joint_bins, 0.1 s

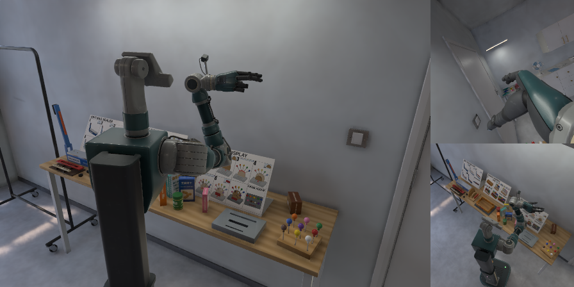R joints 65 7 -18 116 85 106 -118, 421 -324 697, 49 -84 -24, -75 -54 39, 96, tips 15 -12 123, 23 106 124, 6 106 125, -10 40 66, -21 40 60. Torso joints 793. Base. Camera -735 -392 884, 92 16 -36, 18 -98 1

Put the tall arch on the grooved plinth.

128 128 128 128 128 128 128 255 128 128 128 128 128 128 128 128 128 128 128 128 128 128 128 128 132 139 128
